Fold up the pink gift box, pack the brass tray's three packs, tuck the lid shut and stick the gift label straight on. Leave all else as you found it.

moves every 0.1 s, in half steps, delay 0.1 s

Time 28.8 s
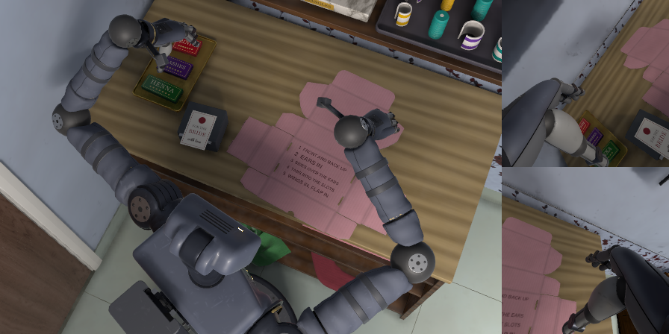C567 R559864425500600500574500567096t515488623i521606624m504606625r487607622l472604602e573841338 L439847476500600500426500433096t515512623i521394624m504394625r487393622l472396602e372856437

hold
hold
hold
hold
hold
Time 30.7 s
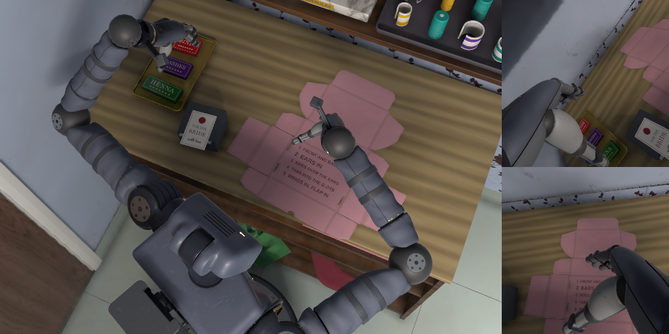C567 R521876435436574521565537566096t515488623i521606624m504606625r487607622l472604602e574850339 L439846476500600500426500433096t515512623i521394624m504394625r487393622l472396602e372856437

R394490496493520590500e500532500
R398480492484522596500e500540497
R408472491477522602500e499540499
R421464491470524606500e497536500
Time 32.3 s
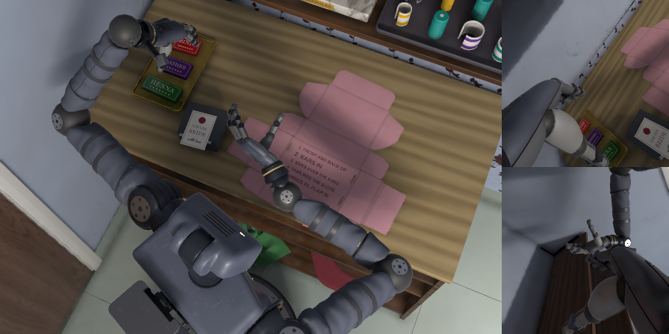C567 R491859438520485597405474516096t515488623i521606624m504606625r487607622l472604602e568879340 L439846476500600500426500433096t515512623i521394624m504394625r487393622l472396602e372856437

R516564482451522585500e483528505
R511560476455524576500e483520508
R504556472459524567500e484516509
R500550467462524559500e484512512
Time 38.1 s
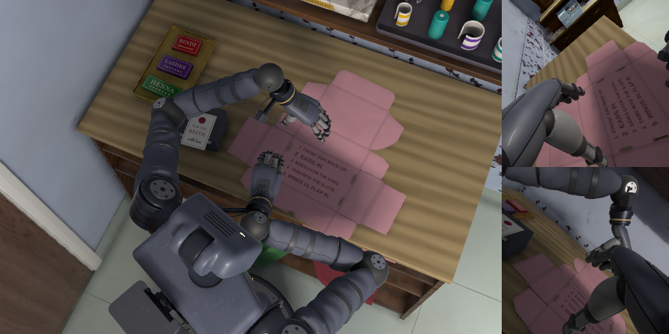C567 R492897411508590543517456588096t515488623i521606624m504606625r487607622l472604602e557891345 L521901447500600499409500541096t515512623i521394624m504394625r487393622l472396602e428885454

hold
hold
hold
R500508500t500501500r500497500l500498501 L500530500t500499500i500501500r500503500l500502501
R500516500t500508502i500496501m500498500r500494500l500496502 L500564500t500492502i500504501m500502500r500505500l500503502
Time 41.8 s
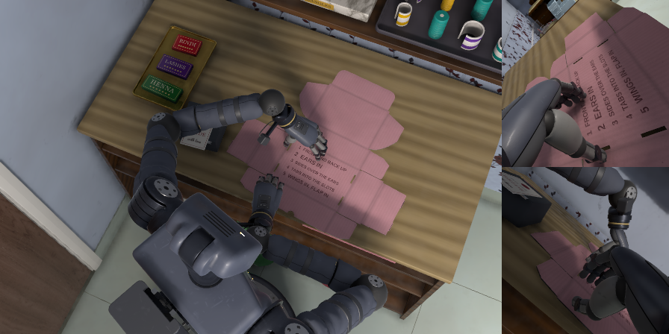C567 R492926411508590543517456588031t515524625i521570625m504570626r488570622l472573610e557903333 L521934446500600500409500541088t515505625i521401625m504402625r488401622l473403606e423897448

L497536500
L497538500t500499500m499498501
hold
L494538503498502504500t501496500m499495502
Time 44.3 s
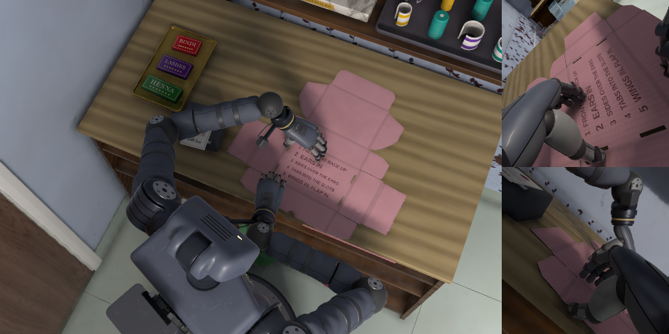C567 R494931415507590543517457589042t518513625i521570625m504570626r488570622l472573610e558903333 L521934446502600501409502541088t514505624i521401625m503401625r488401622l473402606e423898447

R513482515t495516498
R512470513t495519498e508480512
R513464515t494522497 Lt501493501
R516462521t495523496
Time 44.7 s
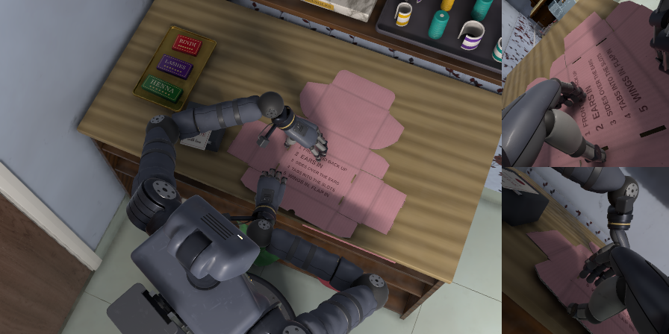C567 R494926416507590543517457589041t517514625i521570625m504570626r488570622l472573610e558902334 L521934446502600501409501541089t514504625i521401625m503399625r488401622l473402606e423898447

R514464525t499509498 Lt502493501m500493501
R511466517t502495501 Lm500493501
R489480483t502491502e498494507
R470506449e492514497 Lm500494501
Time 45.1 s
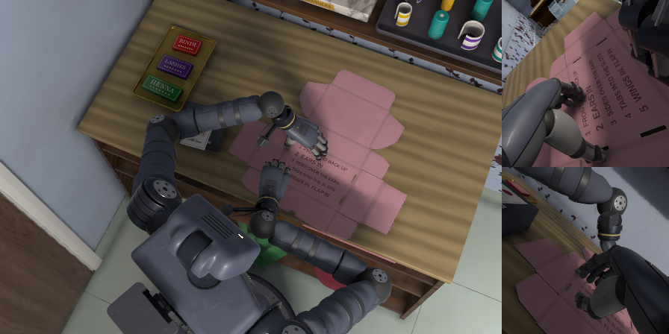C567 R496918419508590544517456588026t514529623i521570625m504570626r488570622l472573610e560897337 L522934446502600501409502541089t515505625i521401625m504399625r488401622l473402606e423898447

R474554456e488534481 Lt501493501
R492588483e489540470 Lm500495501
R501568499e494524478
Re498508491 Lm500496501
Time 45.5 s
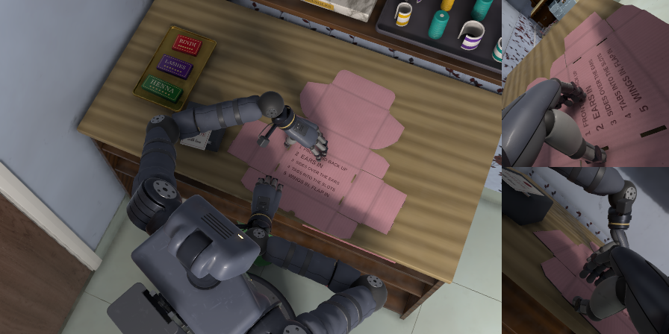C567 R492930411508590543517456588031t515524624i521570625m504570626r488570622l472573610e557903334 L522934446502600501409502541090t515505624i521401625m504399625r488401622l473402606e423898447

hold
R504502504
Lm500497501
hold
R504504504
Lm500498501
hold
Lt502492501
Lm500498501
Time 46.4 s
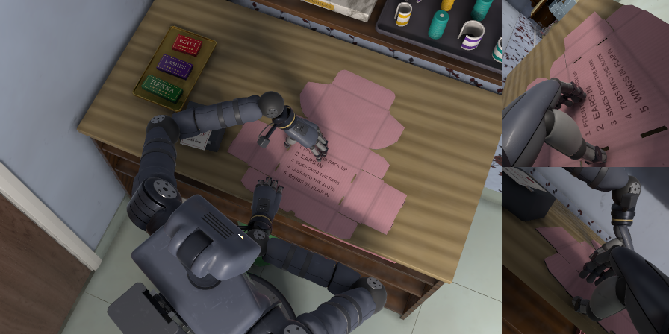C567 R492931411508590544517456588031t515524624i521570625m504570626r488570622l472573610e557904333 L522934446502600501409502541090t515506624i521401625m504400625r488401622l473402606e423898447

Lm500499501
R505504506 L496542498
R510508508 L496546498
R512510510 L494548500t502491502m501500502
R509508510
R511504517 Lt502490502
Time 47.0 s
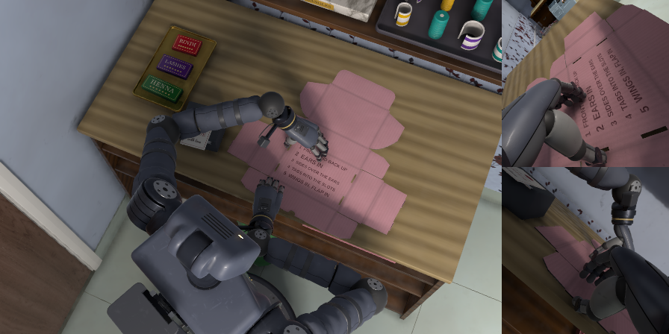C567 R493932411508590544516456588031t515524624i521570625m504570626r488570622l472573610e558904332 L522934446502600501409502541091t515506624i521401625m504400625r488401622l473402606e423898447

R516502526
R517502531 Lt502489502
R520506531 Lm500500502
R520506528t499509499 Lt502489502
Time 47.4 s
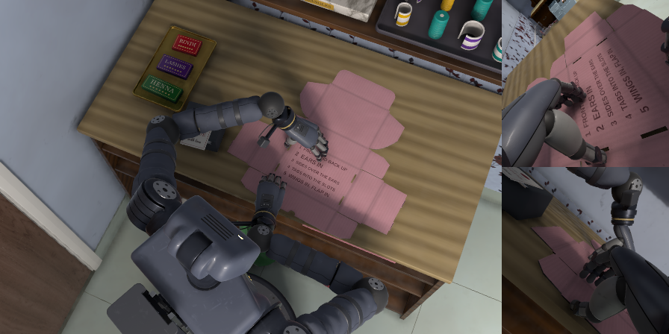C567 R494931414507590543516456588038t516517625i521570625m504570626r488570622l472573610e558903333 L522934446502600502409502541090t515506624i521401625m504400625r488401622l473402606e423898447

R516502521t498514499e507488507 Lm501501502
R513492518t497518499e507488507 Lt503489502
R511482515t496522498
R512470513t496525497 Lt503488502
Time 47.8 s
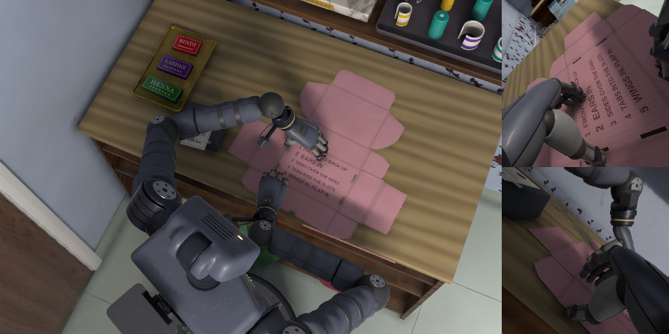C567 R495930416507590542517457589046t518509625i521570625m504570626r488570622l472573610e559901334 L522934446502600501409502541090t514506624i521401625m504400625r488401622l473402606e423898447

R515464519t496527496 Lm501502502
R517462525t495529495
R520464531t497519496e511472515
R501476501t501495501
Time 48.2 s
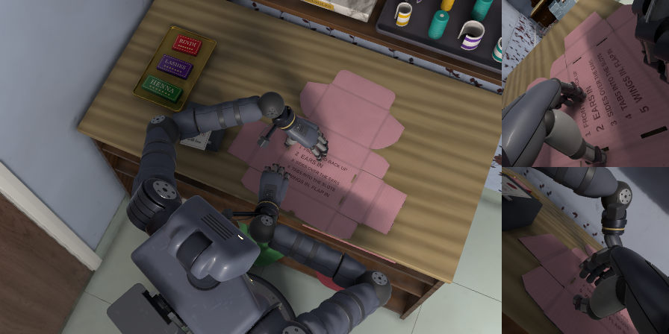C567 R497922418508590543517456588023t514532623i521570625m504570626r488570622l472572610e560898336 L522934446502600501409502541090t515506624i521401625m504400625r488401622l473402606e423898447

R476488459t502488503 Lt502487502m500502503
R469526448t501489502e488526490 Lm500503503
R482576471e488536478
R496584493t500497500 Lt502486502
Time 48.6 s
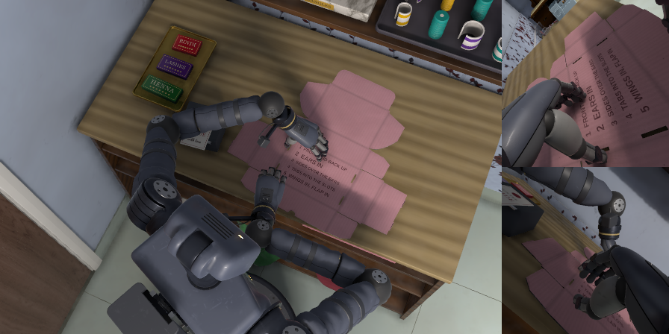C567 R493920412508590544516456588028t515526624i521570625m504570626r488570622l472572610e559899336 L522934446503600501409502541090t515506624i521401625m504400625r488401622l473402606e423898447

R503548503
hold
hold
R504502504 Lm500504502
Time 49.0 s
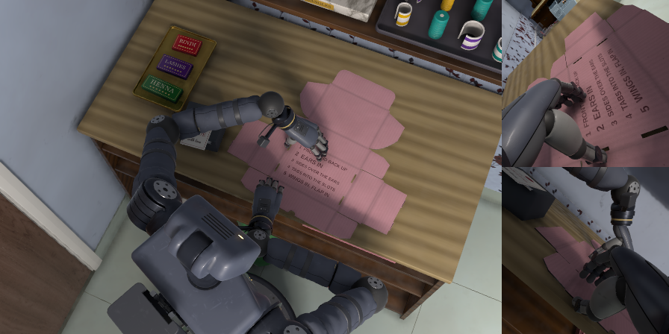C567 R492931411508590544517456588031t515524624i521570625m504570626r488570622l472572610e558903333 L522934446503600501409502541090t515506624i521401625m504400626r488401622l473402606e423898447

R505506506
R507512510
R508514512
R508508512
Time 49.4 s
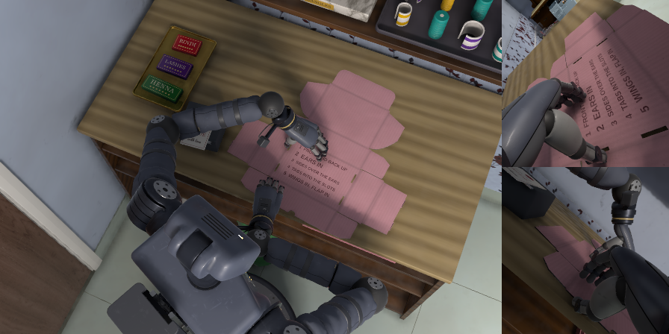C567 R492932411508590544516456588031t515524624i521570625m504570626r488570622l472572610e558904333 L522934446503600501409502541090t515506624i521401625m504400625r488401622l473402606e423898447

R512506516
R518506529t500499501 Lt502485502m500505501
R521506535
R524510535499500499500e507486507 L494548500
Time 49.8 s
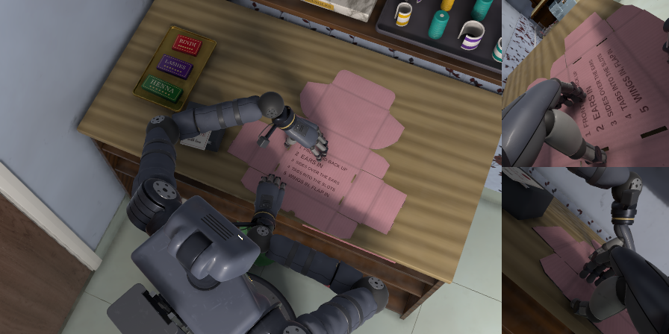C567 R494932414507590544516456588037t516518625i521570625m504570626r488570622l472572610e558903333 L522934446503600501409502541090t514506624i521401625m503400625r488401622l473402606e423898447

R524510532t498508499
R520504525t497514499 Lm502506502
R516494518t495519498
R512484513t494523498 Lm502506502
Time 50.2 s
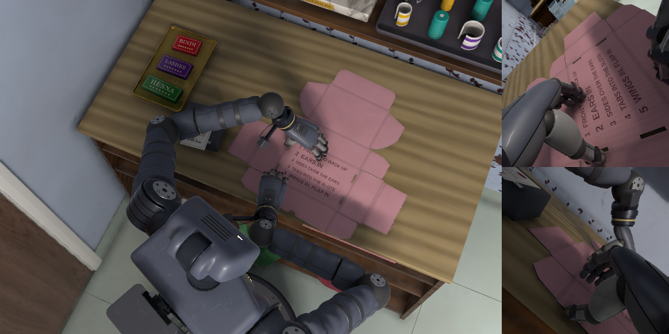C567 R495930417507591542516458589047t520508625i521570625m504570626r488570622l472572610e559900335 L522934446502600502409502541090t514506624i521401625m503400625r488401622l473402606e423898447

R512472513t493527497
R513466518t492529496 Lt503485502m502507502
R517464525t492531495e509476513
R521464532t492532493e512470516
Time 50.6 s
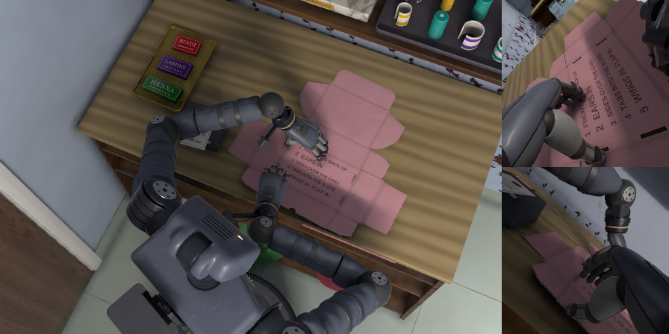C567 R496924417507590542516457589041t517514626i521570625m504570626r488570622l472572610e560899336 L522934446502600502409501541090t514506624i521401625m504400625r488401622l473402606e423898447

R503476506t499507498 Lt504485502
R474486456t503489502 Lt503484503m501507503
R466522445t504485504e486528488
R480574469e487536477
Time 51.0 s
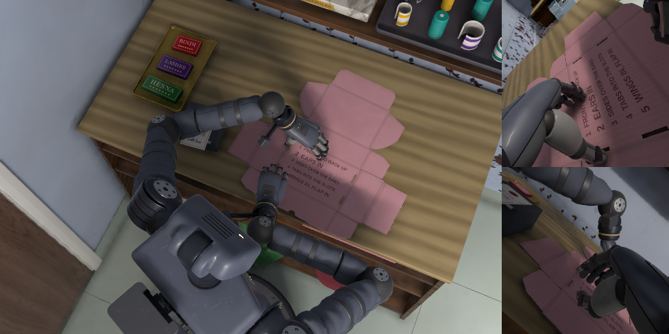C567 R494919413508590544516456588023t513531623i521570625m504570626r488570622l472572610e560896338 L522934446502600501409502541090t516506624i521401625m505401625r488401622l473402606e424898447

R496584493t501495501e491532476 Lt502484502
R504548502 Lm501508502
R504514504 Lt500492502i500502501m500503501
Lt500491502i500505501m500503500
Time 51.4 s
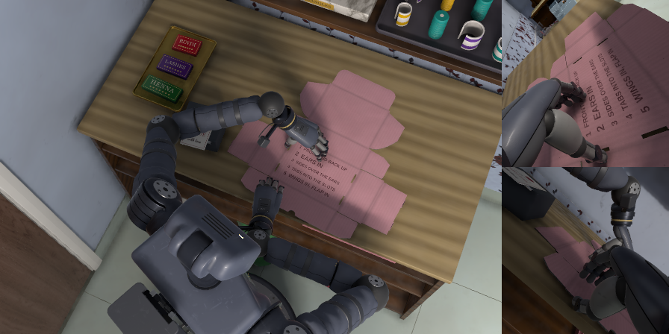C567 R492931411508590544516456588031t515524624i521570625m504570626r488570622l472572610e558902333 L522934446503600501409502541090t515506624i521401625m504401625r488401622l473402606e423898447

Lt500490502i500505501
Lt500487502i500505501m500503501
hold
R501502507 Lt501488502
Lt501489502i500504501m501502501
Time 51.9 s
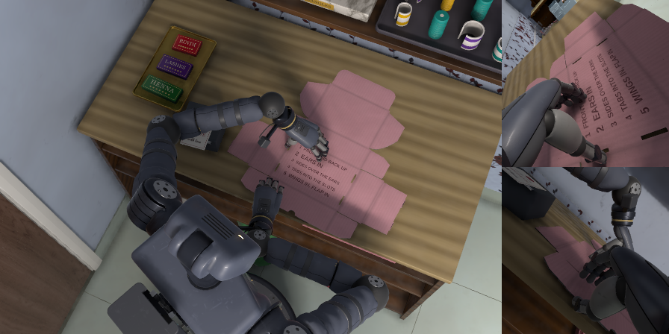C567 R492931411508590543516456588031t515524624i521570625m504570626r488570622l472572610e558902333 L522934446502600501409502541089t514507624i521403626m503401624r488401622l473402606e424898447

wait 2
R504502507 L493550501
R507502510 L493554501
R508506512
R511510515
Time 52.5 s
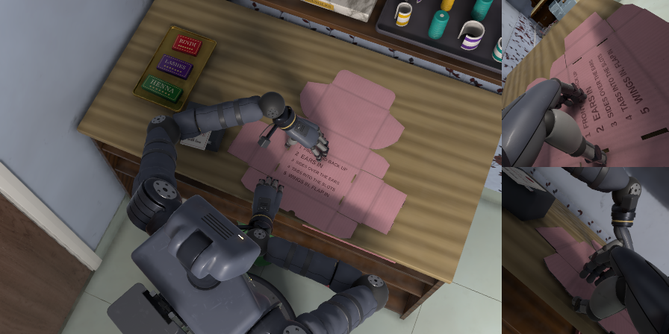C567 R492931411508590543516456588031t515524624i521570625m504570626r488570622l472572610e558902334 L522934446502600501409502541090t514507624i521403626m504402624r488401622l473402606e424898447

R516510523
R521506535
R524502538
R527506538t498508499e507486507
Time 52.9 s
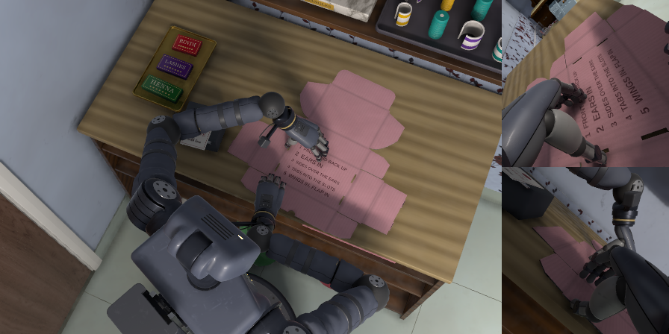C567 R494931414508590543516456588038t516517625i521570625m504570626r488570622l472572610e559901334 L522934446502600501409502541089t514507624i521403626m503402624r488401622l473402606e424898447

R523504531t497514499 L491554502
R517500522t495520499
R512492516t494525498
R512480513t493530497
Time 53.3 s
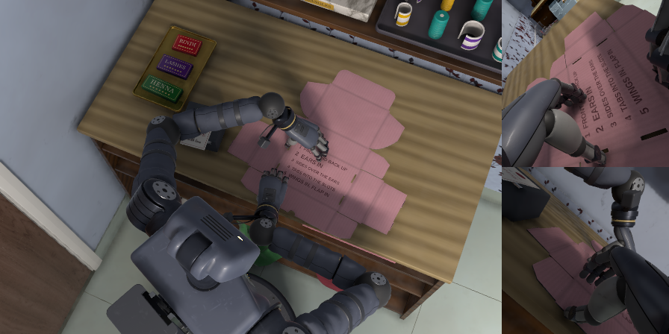C567 R495930417507591542516458589049t520506625i521570625m504570626r488570622l472572610e559899335 L522934446502600501409502541089t514507624i520403626m503401624r488401622l473402606e424898447

R513470515t492533495
R516466521t492534494
R520464528t492535493e509474513
R520468528t493536492e509474513
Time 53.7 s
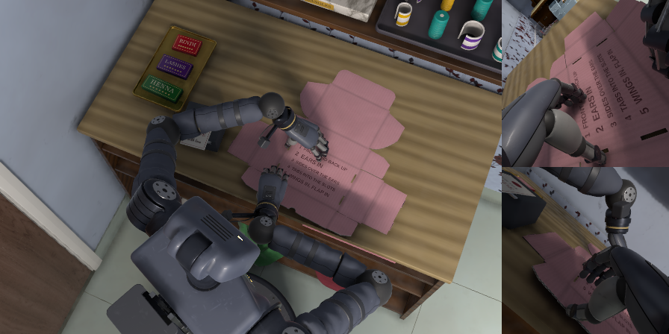C567 R495924417507590542517457589044t518511626i521570625m504570626r488570622l472572610e560897337 L522934446502600501409502541089t514507624i520403626m503401624r488401622l473402606e424898447

R500482494t494535491e501494504
R478508458t496529491e492518494
R474552459t501496502e488536481
R490586483t503481506e489540473
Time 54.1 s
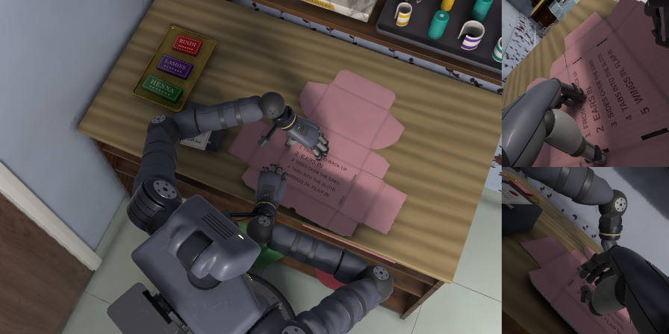C567 R494919414508590543516456588009t511546617i521570625m504570626r488570622l472572610e560896338 L522934446502600501409502541090t515507624i521403626m504402624r488401622l473402606e424898447

R500568500t504478507e494526481
Rt503486503
Rt501493501
hold
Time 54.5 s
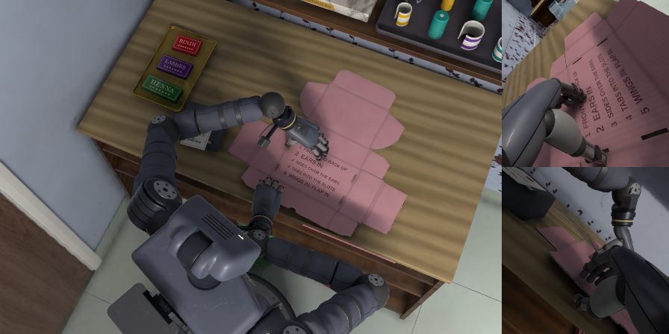C567 R492931411508590544516456588028t515526624i521570625m504570626r488570622l472572610e558901334 L522934446502600501409502541090t514507624i521403626m504402624r488401622l473402606e424898447

R505502509
R519500526 L491550502
R531494543 L490546501
R541480536499498501500
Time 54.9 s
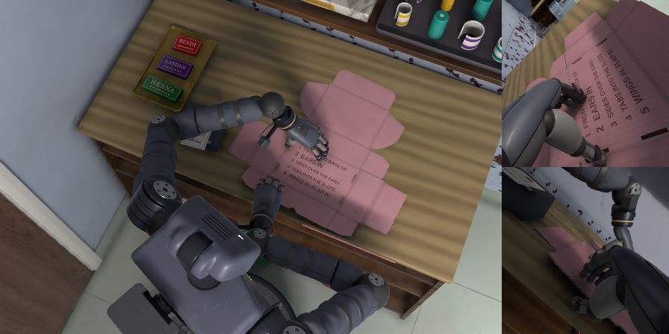C567 R493931412508590544516456588031t515524624i521570625m504570626r488570622l472572610e559901335 L522934446502600501409502541090t514507624i521403626m504401624r488401622l473402606e424898447

R548466524496494501500t500501500e539456492
R556462514496492501500e546446482 L493546501
R563468513496492501500t499503500
R567476515496492501500
